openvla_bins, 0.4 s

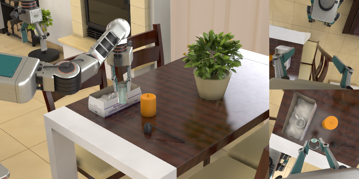R -52 -10 1892, 5 85 52, 98 5 -18, 41. L -445 -192 1991, 3 90 43, -69 -30 66, 144. Camera 967, -3 -90 -43

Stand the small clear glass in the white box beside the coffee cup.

84 108 162 129 165 146 62 128 128 128 128 128 128 255
